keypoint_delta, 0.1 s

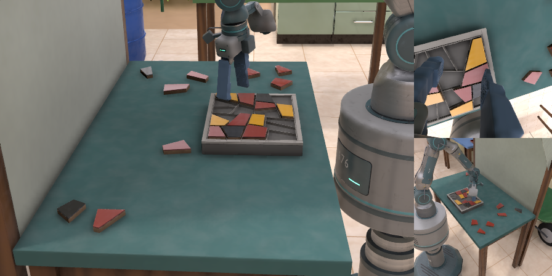R 77 528 1358, 12 98 15, 57 -20 80, 73. Base. Camera 604, -1 45 89, 100 2 0

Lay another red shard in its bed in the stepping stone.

R444503556487499511531500467 B500500500
